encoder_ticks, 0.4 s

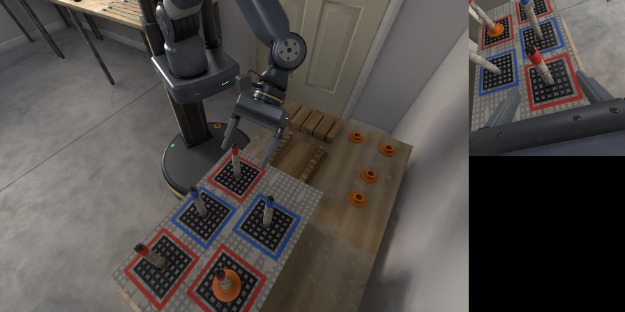R joints -9 43 88 -59 54 -64, 579 -72 218, 29 -66 -70, -92 -39 -1, 92. Torso joints 473. Base. Camera 850 -226 609, -56 27 -79, 50 86 -6
1943,2534,3050,1371,2659,1314,92,473,0,0,2048

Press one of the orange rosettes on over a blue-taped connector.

1807,2520,3001,1469,2788,1266,92,473,0,0,2048
